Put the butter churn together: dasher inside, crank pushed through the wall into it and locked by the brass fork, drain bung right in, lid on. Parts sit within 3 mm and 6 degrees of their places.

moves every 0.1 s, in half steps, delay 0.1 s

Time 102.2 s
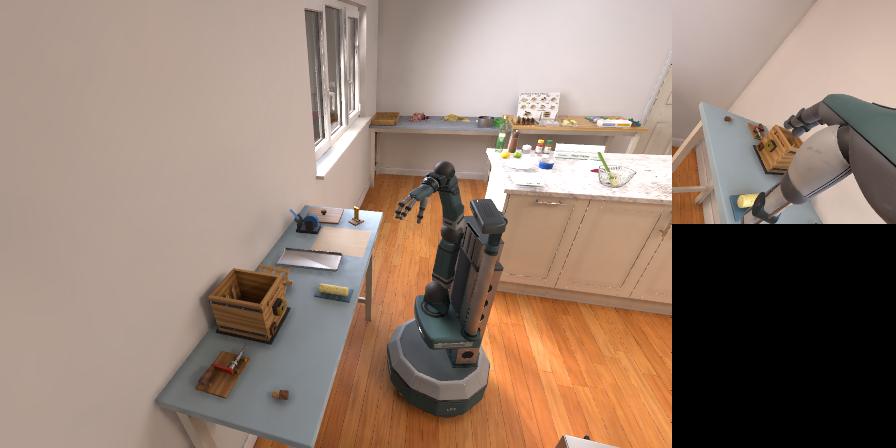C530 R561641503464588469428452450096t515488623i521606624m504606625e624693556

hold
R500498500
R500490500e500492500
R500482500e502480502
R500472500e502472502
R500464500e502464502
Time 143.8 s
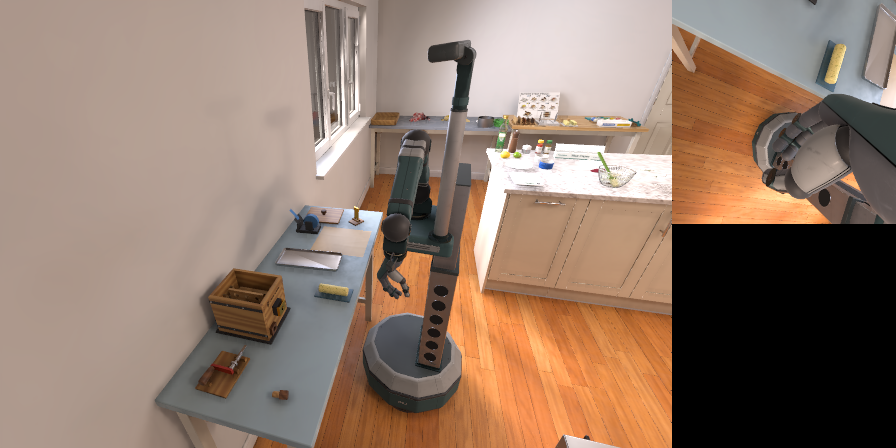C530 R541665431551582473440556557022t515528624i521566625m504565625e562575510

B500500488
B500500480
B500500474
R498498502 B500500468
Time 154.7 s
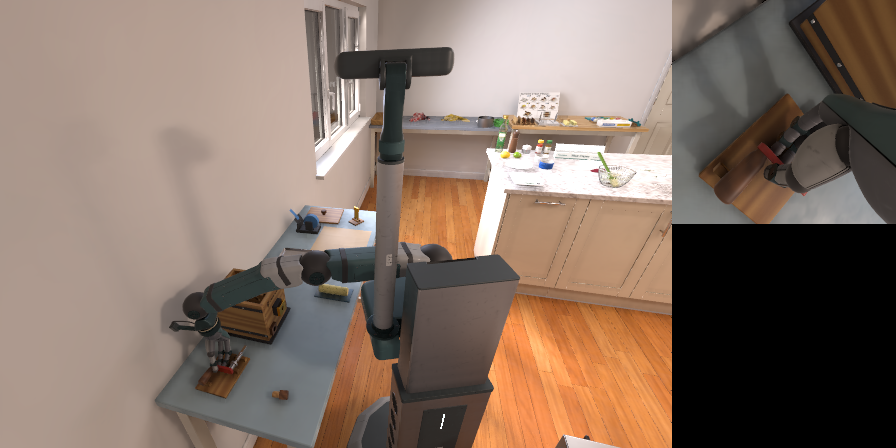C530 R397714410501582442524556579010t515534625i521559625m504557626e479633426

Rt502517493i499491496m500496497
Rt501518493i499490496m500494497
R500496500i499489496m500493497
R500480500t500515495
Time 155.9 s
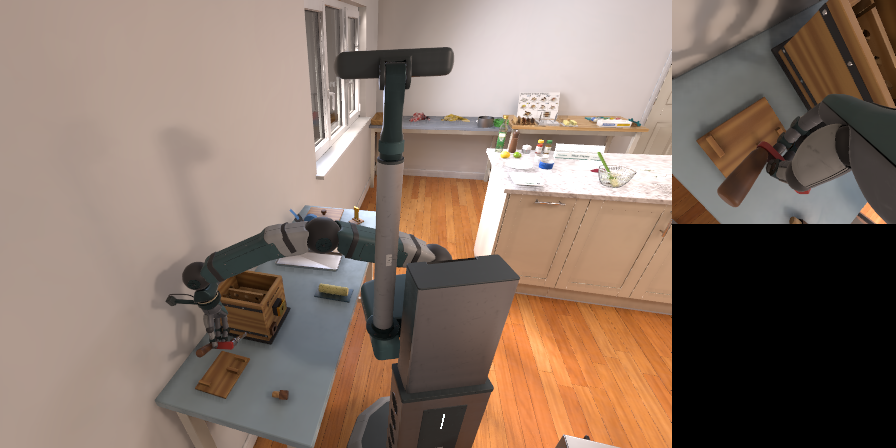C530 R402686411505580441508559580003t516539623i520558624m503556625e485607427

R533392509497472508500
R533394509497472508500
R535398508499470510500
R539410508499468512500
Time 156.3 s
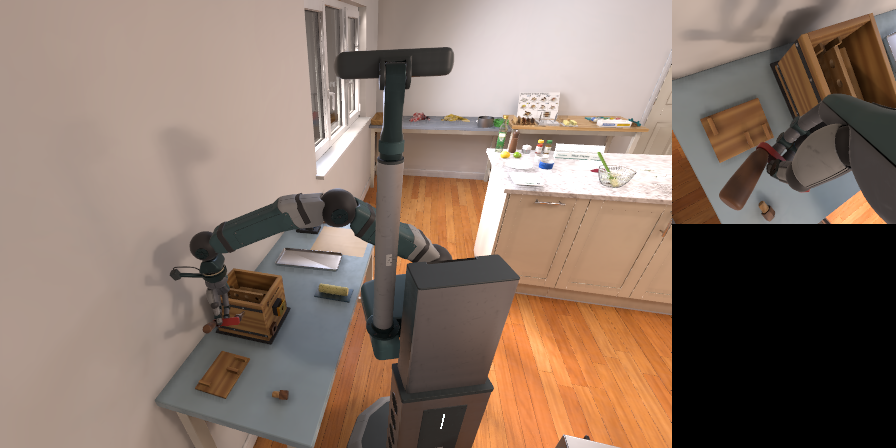C530 R409664413511580441488560579003t515539623i521557624m504557625e496589429

R541426510499464512500
R541450510501464512500
R541470510501464512500
R543484508503464512500
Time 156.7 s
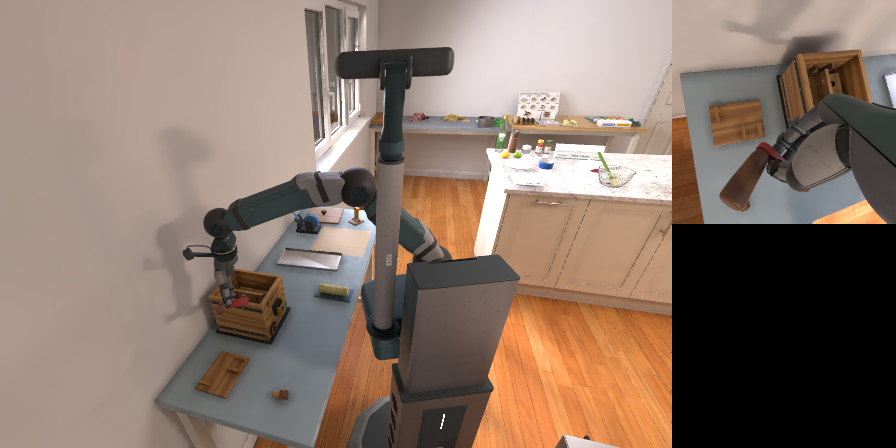C530 R419650415519582445460557571003t515539623i521557624m504557625e511574431

R541490508503464514500
R541498508503464514500
R543504508505466513500
R543510506505466513500
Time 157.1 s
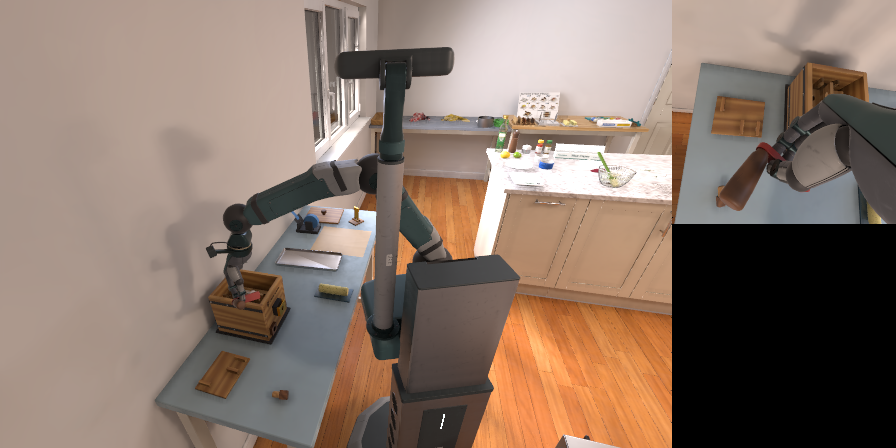C530 R428650417524585453437550559003t515539623i521557624m504557625e522567433

R543512506507466513500
R541512506507464511500
R541510508509466513500
R541512508509466513500
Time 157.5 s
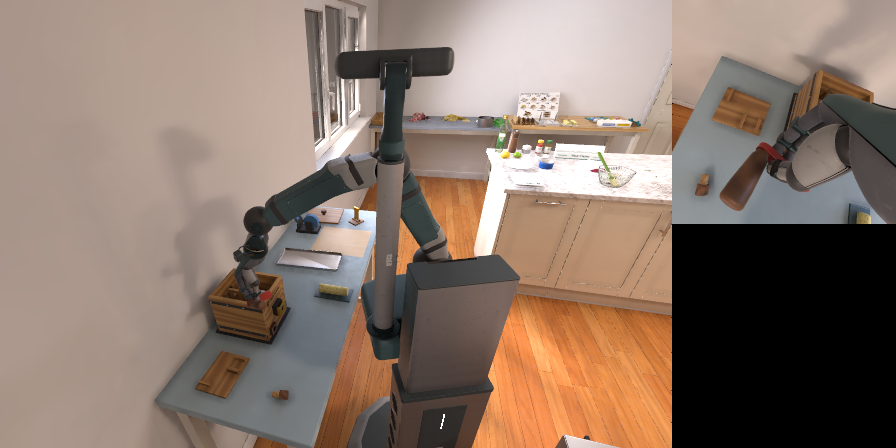C530 R436653418526589463422542546003t515539623i521557624m504557625e528563433

R543512506509466513500
R543512506511466513500
R543512506511466513500
R543512506511466513500
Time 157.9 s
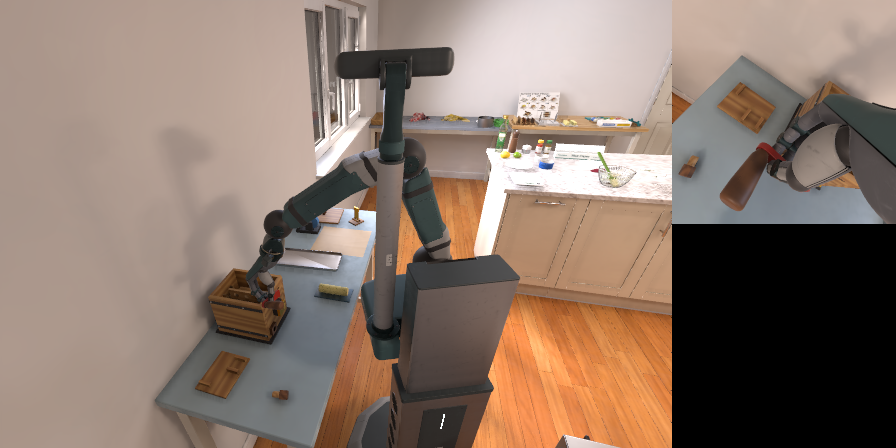C530 R444656420524594476409531527003t515539623i521557624m504557625e537559434

R543514504513466513500
R543520504513468513500
R543530504514468515500
R543548504514468515500
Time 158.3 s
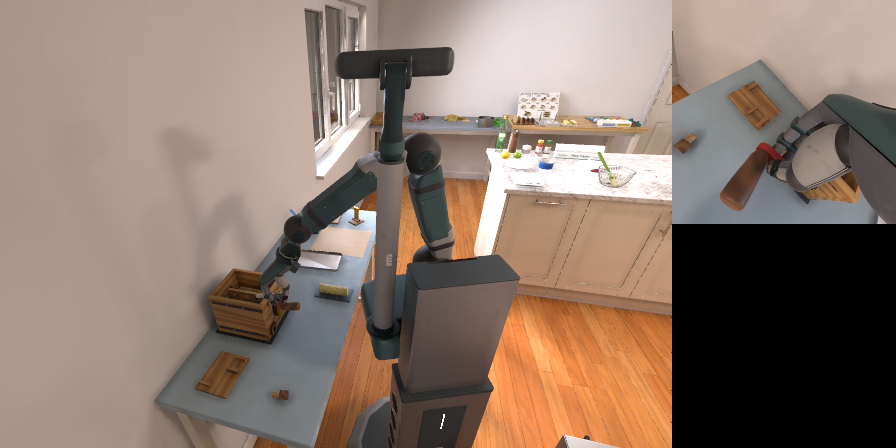C530 R453660422519598490402520507003t515539623i521557624m504557625e546557434

R543568504515468512500
R541588504515470512500t499513495m501491496
R537592504513472511500
R524562501509484507500
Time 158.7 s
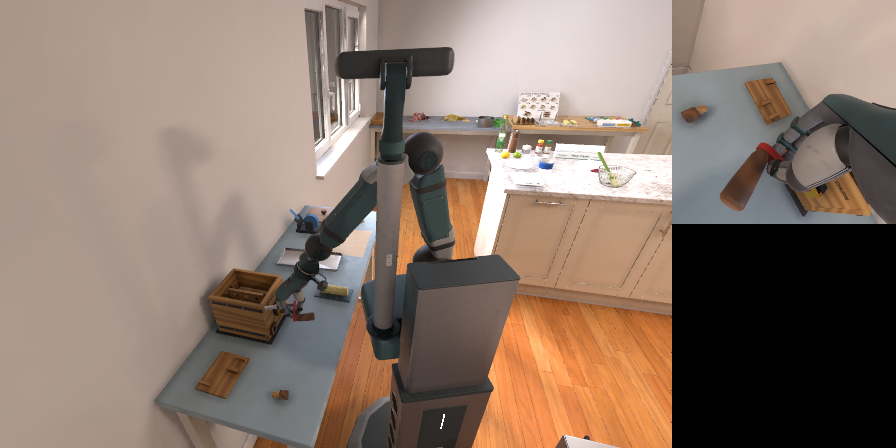C530 R461675423510599505402510486003t515539623i521557624m504557625e547557434

hold
R500500500
R500498500500500500500
hold
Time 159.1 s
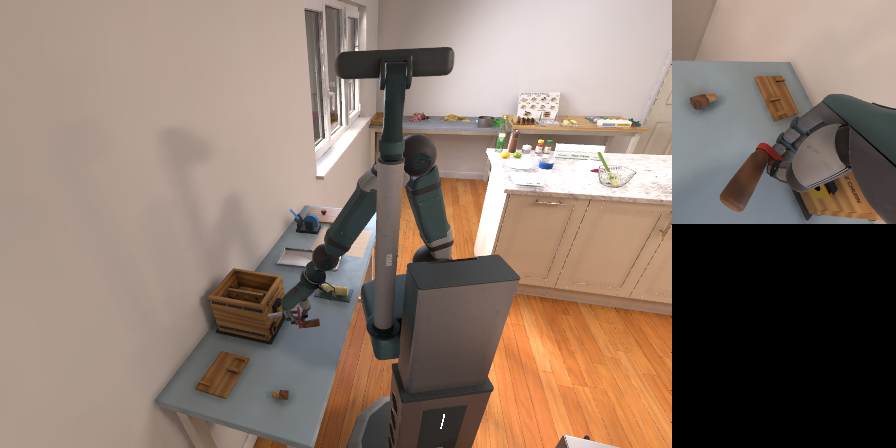C530 R463680423507599507402509482003t515539623i521557624m505556625e543558434

B493500500
B485500500
B482500500
hold
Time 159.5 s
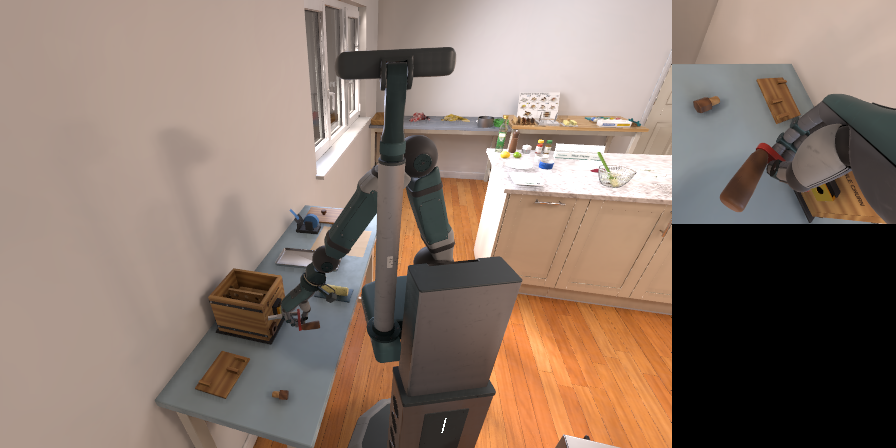C530 R463680420507599507402509482003t515539623i521557624m505556625e544558431

B497500500
B500500500
B498500500
B497500500
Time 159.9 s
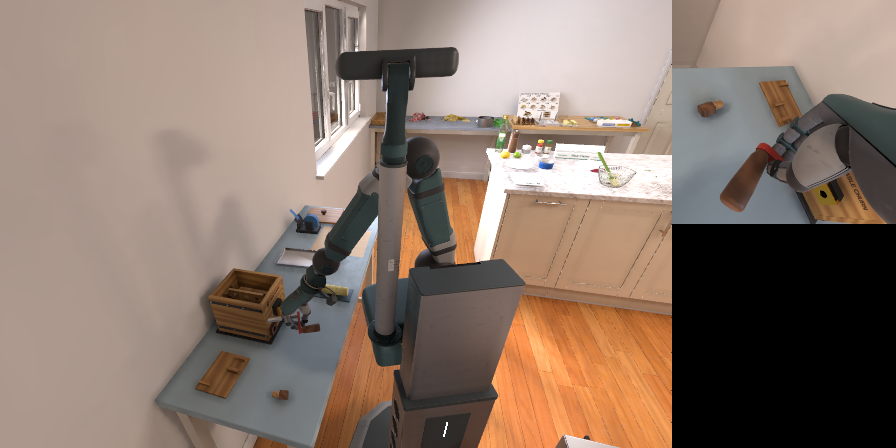C530 R463680418507599507402509482003t515539623i521557624m505556625e544558428

B495500500
B495500500
B494500500
B493500500
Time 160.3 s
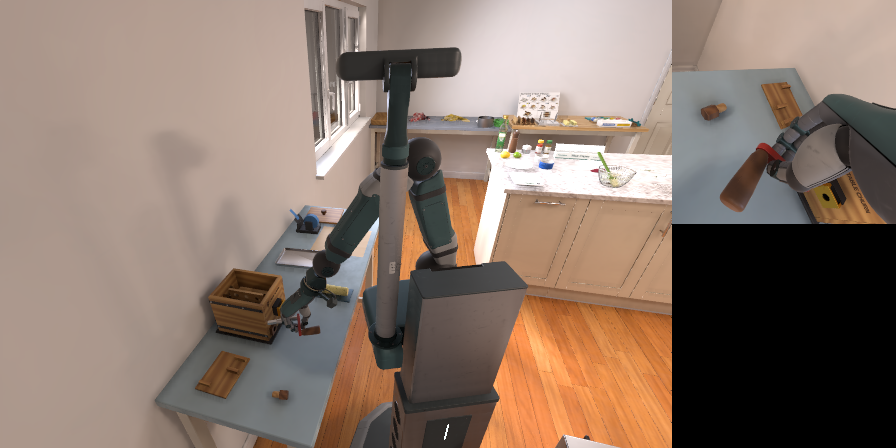C530 R464680415507599507402509482003t515539623i521557624m505556625e544558426

B492500500
B492500500
B491500500
B490500500
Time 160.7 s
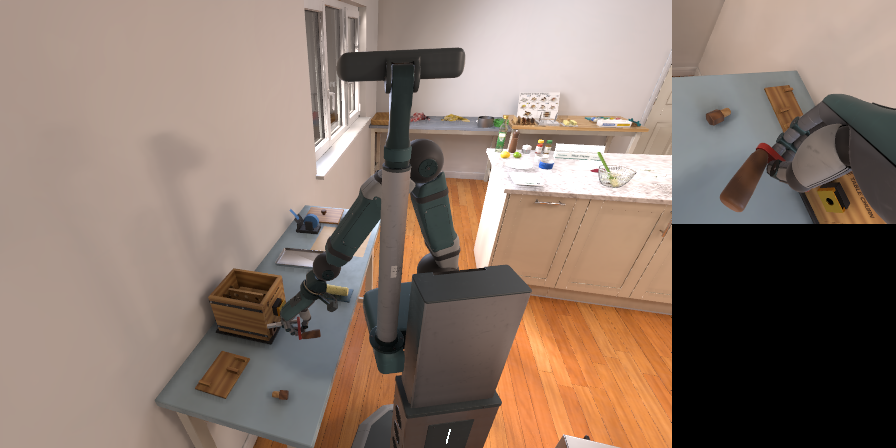C530 R464680412507599507402509482003t515539623i521557624m505556625e544558423

B490500500
B490500500
B489500500
B489500500
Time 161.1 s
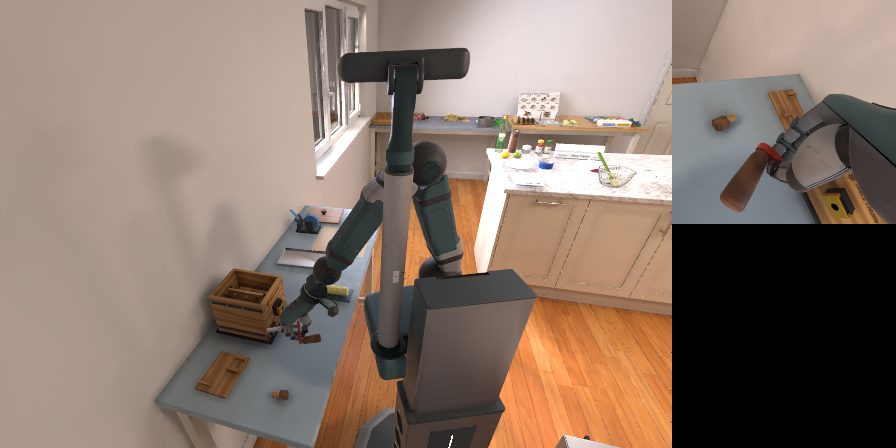C530 R464680408507599507402509482003t515539623i521557624m505556625e545558419

B489500500
B489500500
B489500500
B489500500
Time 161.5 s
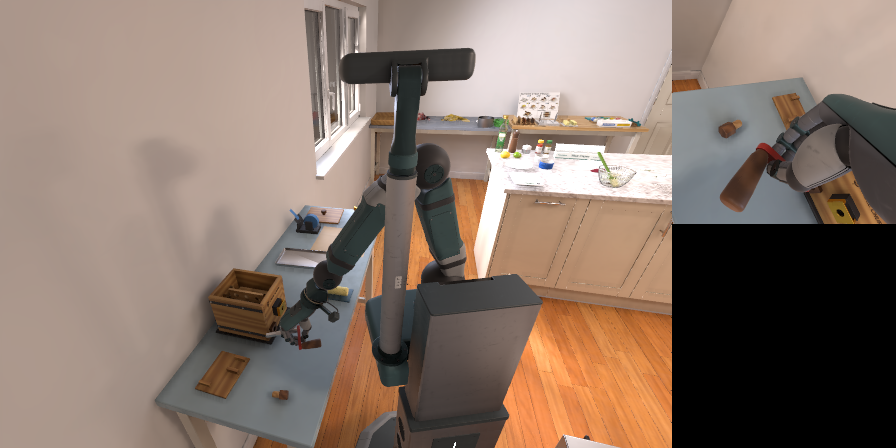C530 R465680403507599507402509482003t515539623i521557624m505556625e545558414

B489500500
B489500500
B489500500
B490500500
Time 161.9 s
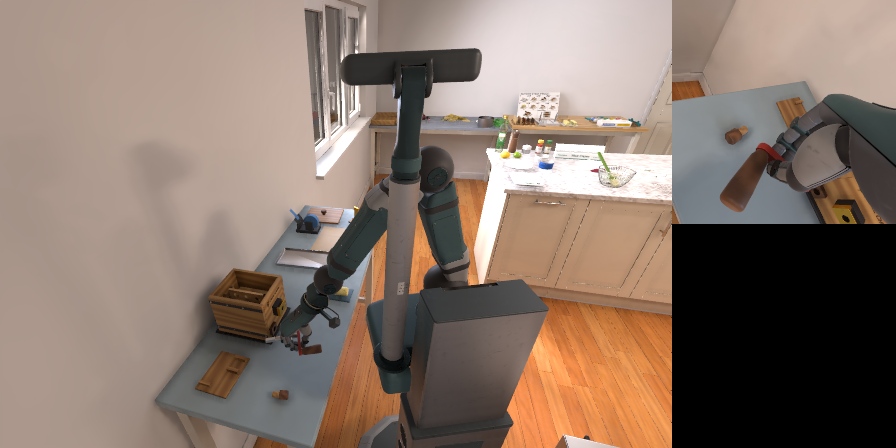C530 R465680399507599507402509482003t515539623i521557624m505556625e546558410

B491500500
B491500500
Rt500513495m500491495 B492500500
B492500500
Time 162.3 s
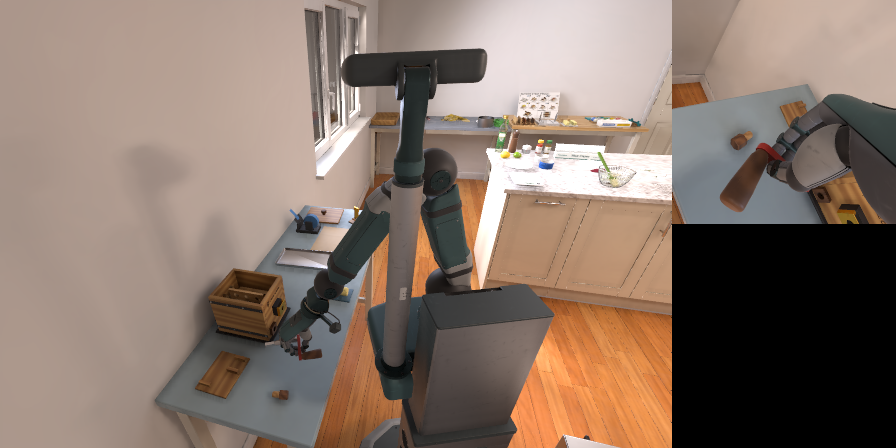C530 R466680395507599507402509482003t515539623i521557624m505556625e546558406

B493500500
B494500499
B495500499
B496500500
